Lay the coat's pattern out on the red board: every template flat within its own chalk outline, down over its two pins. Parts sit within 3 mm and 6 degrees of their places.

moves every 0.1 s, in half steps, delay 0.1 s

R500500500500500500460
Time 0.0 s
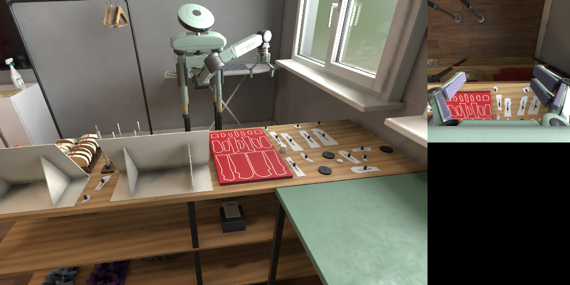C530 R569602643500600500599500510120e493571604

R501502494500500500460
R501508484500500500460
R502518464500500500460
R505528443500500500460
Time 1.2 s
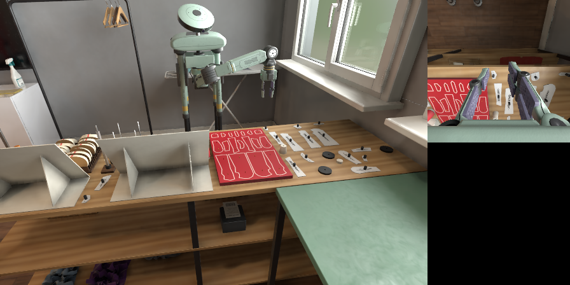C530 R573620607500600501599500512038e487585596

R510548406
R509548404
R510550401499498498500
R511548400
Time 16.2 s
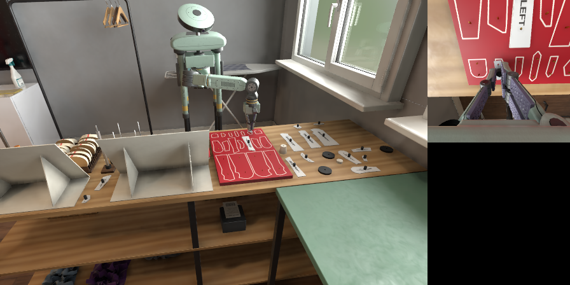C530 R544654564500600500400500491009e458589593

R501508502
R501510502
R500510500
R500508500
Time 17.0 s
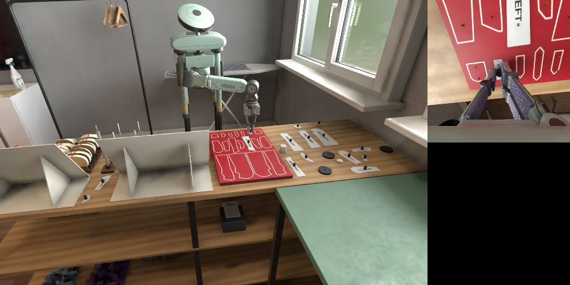C530 R544657564500600500400500501009e458590593

R499502498500502500512
hold
hold
hold
hold
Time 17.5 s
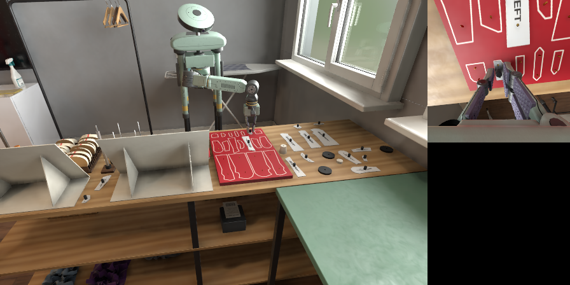C530 R544657564500600500400500502021e458590592

hold
R501492502
R501480502
R504464502500498500507
R512454504
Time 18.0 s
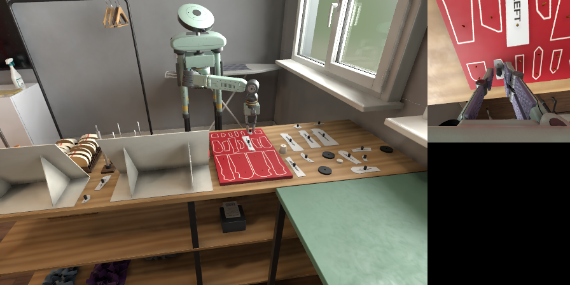C530 R544655564500600500400500502021e458589593

R531460510500496500500
R555478516500494500500
R576492523500490500500
R594498527499488498500
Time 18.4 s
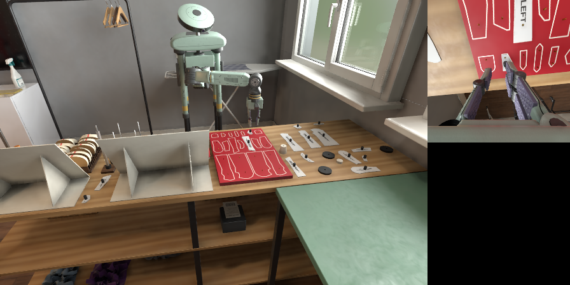C530 R550648566500600500400500499028e463586593

R602500532498486497500
R605502532496482498500
R608500533496480498500
R605500532498478497500
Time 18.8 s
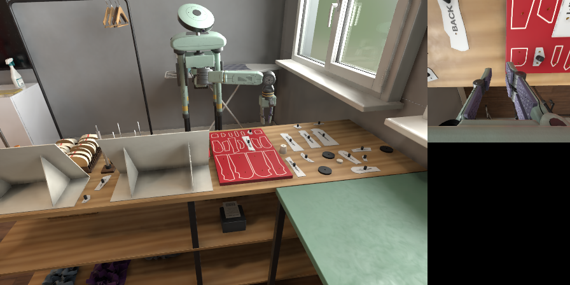C530 R570648572501600499401501488028e481587594

R604500531498478497500
R606500531497478495500
R609500532495480496500
R608500533496484498500
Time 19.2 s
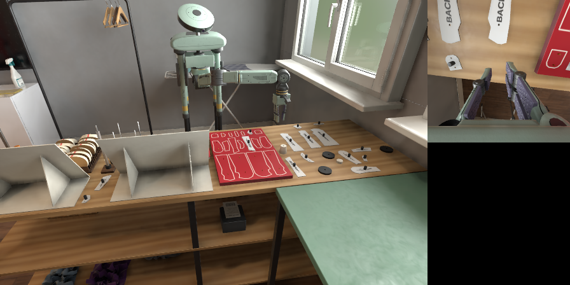C530 R589648578502600499403502475028e501590599

R601506530498486497500
R593516526498488497500
R577528517498492497500
R558540511498494497500
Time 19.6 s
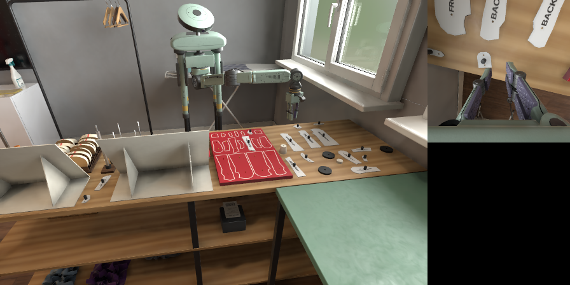C530 R612649585504600498407503463028e522595610

R534540503
R514532500
R503516498
hold
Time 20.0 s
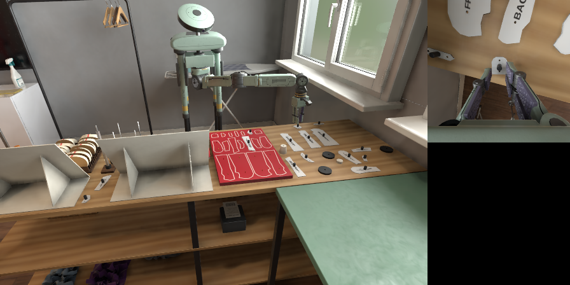C530 R620656587505600497408504460028e531601616

hold
hold
R502512499
R503522498500500500490
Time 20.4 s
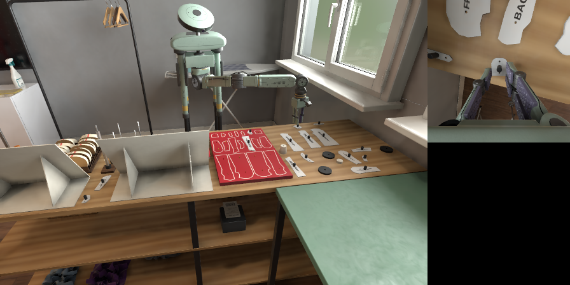C530 R620657587506600497408504461028e531601616

R503524498
R502516499500500500472
R500510500
hold
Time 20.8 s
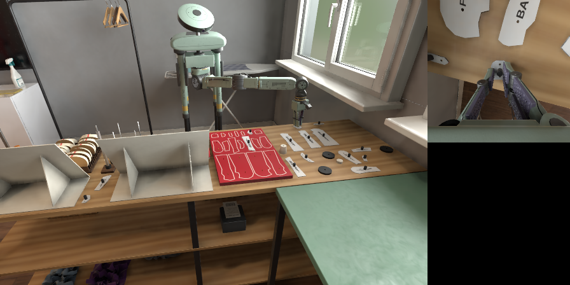C530 R621661587506600497408504461013e531603616

hold
hold
hold
R500498500
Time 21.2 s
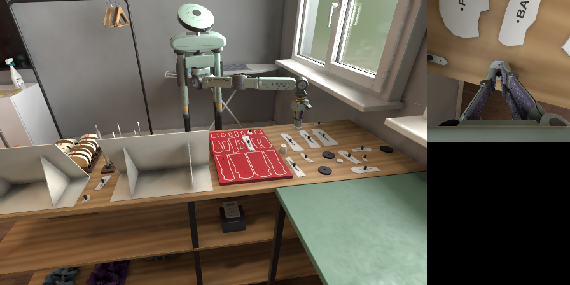C530 R621661587506600497408504461009e531603616

R500486500
R496470501500498500500
R483448500498490501500
R469436497499476503500
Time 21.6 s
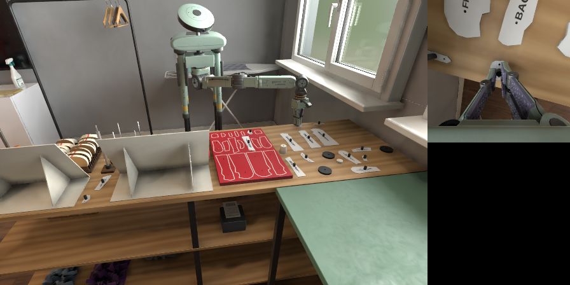C530 R620657587506600497409504459009e531602616

R452446490499458503500
R441466485498440504500
R435486479498424504500
R435496479499416506500
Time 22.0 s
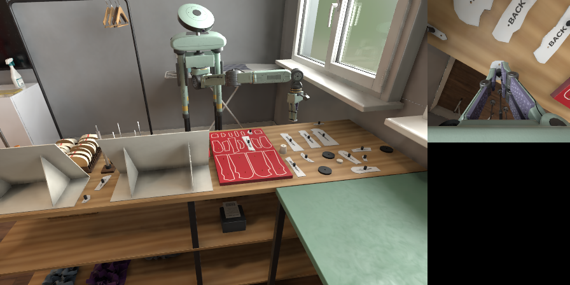C530 R610648584505600496427501431009e521595609

R434502478499412506500
R436502478499412506500
R435500477498410504500
R435500477498410504500
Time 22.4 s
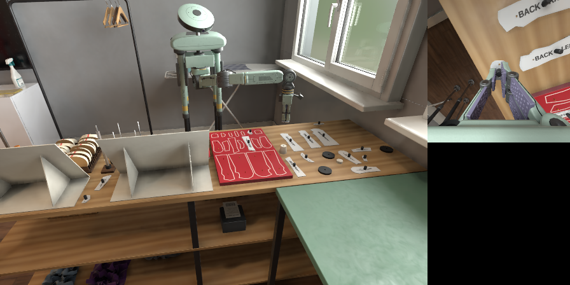C530 R597648580504600497482498402009e508594601

R436500478501412504500
R436500481501412504500
R435500479501412504500
R436500478499412503500
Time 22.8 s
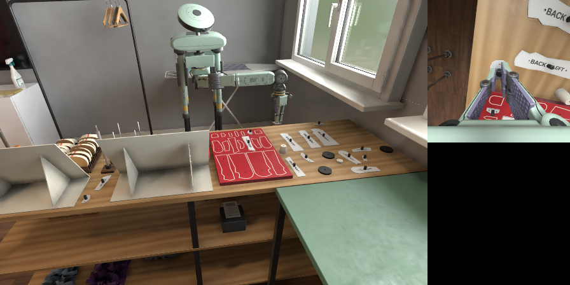C530 R583648575503600498544497410009e495594595

R435500477499410503500
R436500478499412503500
R435500479501412504500
R435502479501412504500
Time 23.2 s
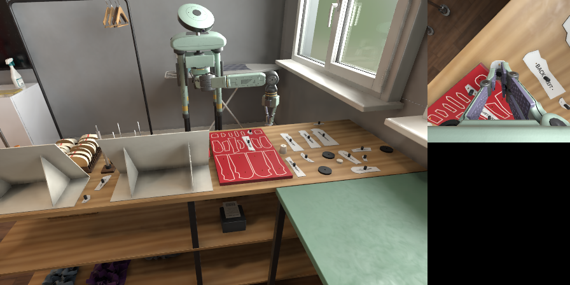C530 R570648570502600499589498454009e483595592

R439502479499424503500
R443504481501436502500
R455516485501454502500
R472528490501470502500
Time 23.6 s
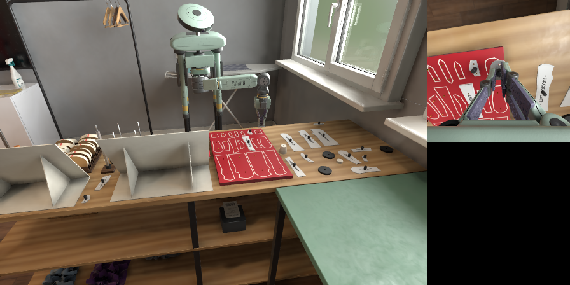C530 R558648566501600500600499504009e472597590

R487530495
R496522498
R500510500500500500500
hold
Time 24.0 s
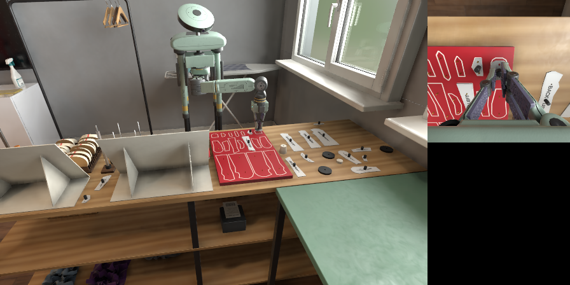C530 R555653565500600500599500513009e468600590

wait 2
R498502501500502500500
R498506501500504500500
R498510501500504500500
R500512500
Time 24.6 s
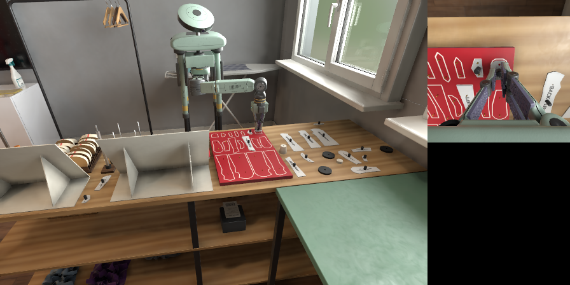C530 R555654565500600500599500511009e468600590

R500510500
R500510500
R500508500
R500506500
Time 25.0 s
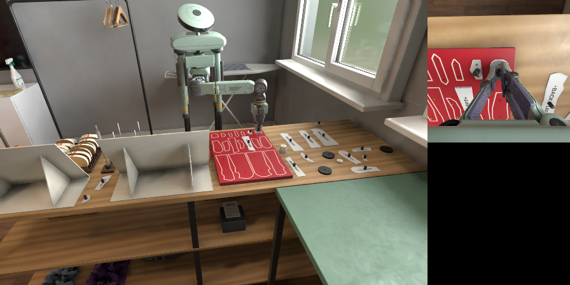C530 R555657565500600500599500511009e468601589

R500504500
hold
hold
R498502501500500500512
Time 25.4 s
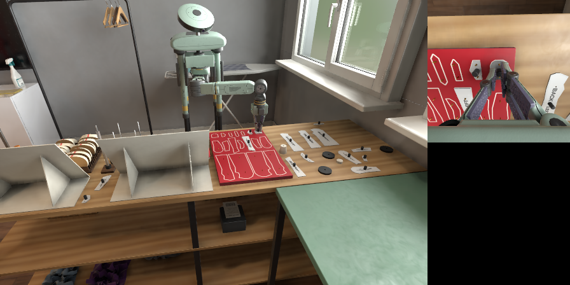C530 R555657565500600500599500511009e468602589

hold
hold
hold
hold
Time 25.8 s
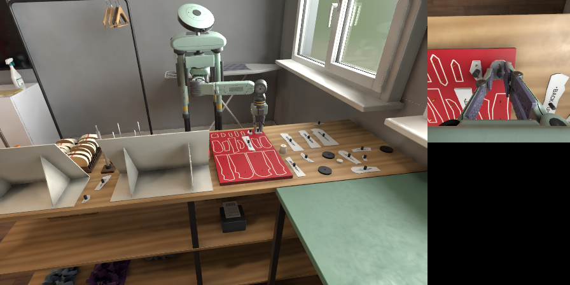C530 R555657565500600500599500511021e467602589

hold
R500492500
R500478500
R494462499500502500507
R483454497500504500500
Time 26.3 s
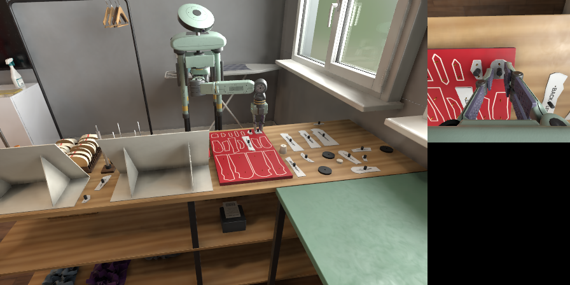C530 R555655565500600500599500511021e467601589

R461460493500508500500
R434478489500514500500
R412494485500520500500
R397500484500524500500
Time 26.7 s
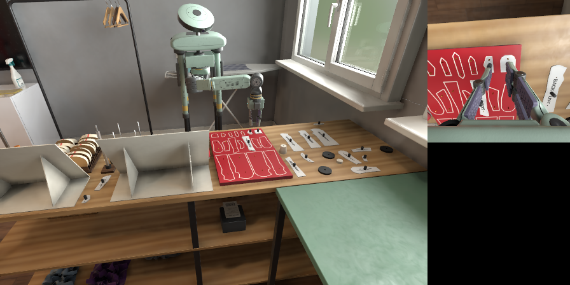C530 R549648564500600500600500507028e461597590

R388500482501532502500
R383500481501538502500
R387500481501542502500
R384500480500546500500
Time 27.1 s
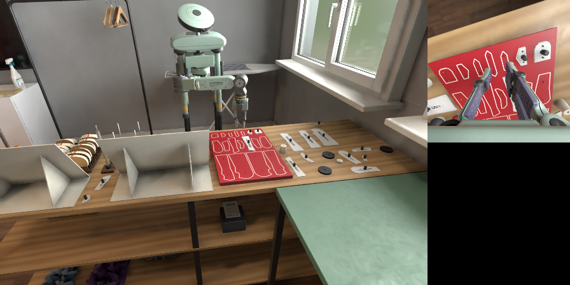C530 R525648560500600500599499483028e441597594

R385500482500546500500
R387500483501546502500
R388500482501546502500
R385500482501548502500
